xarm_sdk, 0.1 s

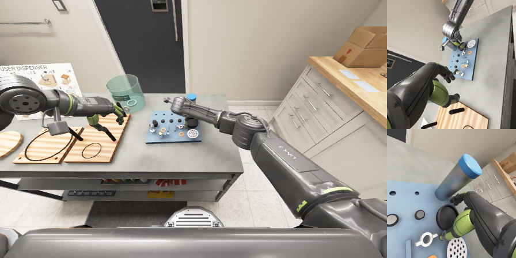R 605 10 38, 0 0 -100, 79 -61 0, 88, tips 15 -5 125, 24 99 126, 7 98 125, -10 40 66, -22 39 59. L 404 301 240, 11 13 -99, -71 71 1, 38, tips 15 -20 124, 23 -73 125, 6 -73 125, -10 -41 66, -21 -39 60. Base. Head 0 52. Camera 99 3 602, 62 0 -78, 0 -100 0
right.set_servo_cartesian([604.7, 9.8, 37.5, 180.0, -0.1, 52.5])
right.set_gripper_position(779)
right.move_thumb(14.8, -4.5, 124.6)
right.move_index(24.0, 98.6, 125.7)
right.move_middle(6.5, 98.4, 125.1)
right.move_ring(-10.1, 39.8, 66.2)
right.move_little(-21.7, 39.4, 59.5)
left.set_servo_cartesian([404.1, 301.2, 240.0, 179.4, 9.7, -135.0])
left.set_gripper_position(338)
left.move_thumb(14.9, -20.0, 124.3)
left.move_index(23.3, -73.2, 125.3)
left.move_middle(6.4, -73.1, 125.3)
left.move_ring(-9.7, -40.6, 65.8)
left.move_little(-21.1, -38.8, 59.7)
base.move(0.0, 0.0, 0.0)
head.move(0.0, 51.5)

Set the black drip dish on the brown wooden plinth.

right.set_servo_cartesian([604.7, 10.1, 33.0, 179.9, -0.2, 52.5])
right.set_gripper_position(776)
right.move_thumb(15.2, -4.6, 124.5)
right.move_index(23.8, 97.8, 125.2)
right.move_middle(6.5, 98.6, 125.0)
right.move_little(-21.4, 39.4, 59.5)
left.set_servo_cartesian([403.9, 300.9, 240.2, 179.5, 9.6, -135.0])
left.set_gripper_position(339)
left.move_thumb(14.8, -19.8, 124.2)
left.move_middle(6.3, -73.6, 124.9)
left.move_ring(-9.8, -40.6, 65.4)
left.move_little(-20.9, -38.7, 59.7)
base.move(0.0, 0.1, 0.0)
